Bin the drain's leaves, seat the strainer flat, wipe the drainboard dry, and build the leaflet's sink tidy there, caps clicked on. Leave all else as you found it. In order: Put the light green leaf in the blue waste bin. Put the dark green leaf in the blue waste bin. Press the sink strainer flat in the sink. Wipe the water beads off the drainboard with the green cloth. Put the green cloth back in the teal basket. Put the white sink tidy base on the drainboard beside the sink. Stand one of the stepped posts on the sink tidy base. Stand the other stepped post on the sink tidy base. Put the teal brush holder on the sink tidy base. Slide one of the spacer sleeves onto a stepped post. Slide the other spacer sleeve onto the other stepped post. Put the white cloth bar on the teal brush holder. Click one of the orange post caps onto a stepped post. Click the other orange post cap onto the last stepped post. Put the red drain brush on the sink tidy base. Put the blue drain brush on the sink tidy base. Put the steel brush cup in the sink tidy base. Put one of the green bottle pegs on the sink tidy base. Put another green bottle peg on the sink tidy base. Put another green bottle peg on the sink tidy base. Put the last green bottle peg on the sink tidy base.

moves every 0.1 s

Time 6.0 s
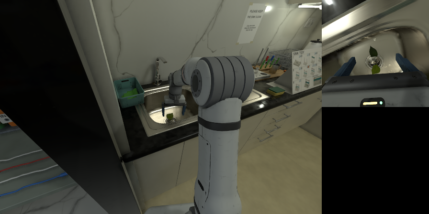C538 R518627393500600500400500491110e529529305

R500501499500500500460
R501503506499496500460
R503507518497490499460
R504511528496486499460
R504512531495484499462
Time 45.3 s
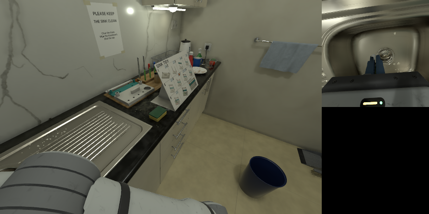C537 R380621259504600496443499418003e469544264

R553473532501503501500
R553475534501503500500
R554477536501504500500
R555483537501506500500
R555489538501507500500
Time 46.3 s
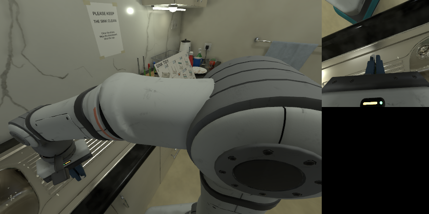C537 R438607299500600498425499434003e522520271

R556499540501514500500
R556499540501516500500
R555500540501517499500
R555500540501518499500
R556500540501519499500
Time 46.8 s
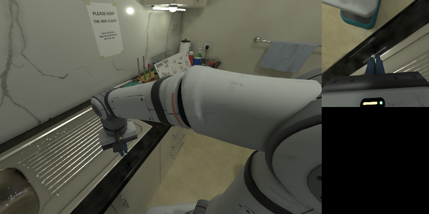C537 R468607320499600499409499459003e537519265

R557500539501520499500
R557501538501521499500
R558507535501521499500
R559514531501520499500
R558523526500520499500
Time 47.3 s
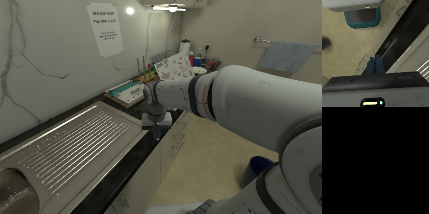C537 R499611338499600500400499495003e538519261

R557529521500519499500
R556535517501518499500
R556537513501518498500
R556538510500518498500
R557538509500517499500
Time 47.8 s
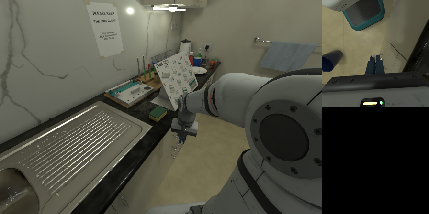C537 R529629347500600500404500529003e535519269

R557538509501517499500
R557538509501517499500
R557538509500516499500
R558538509500515499500
R558538509500514499500
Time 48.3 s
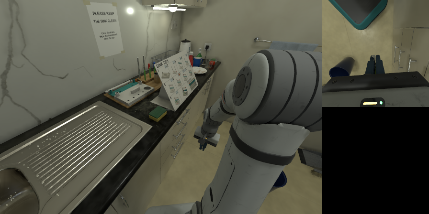C537 R559649351499600500417499555003e542522290

R558538509500513499500
R558538509500512499500
R558537509500511499500
R558537510501510499500
R559537510501509499500
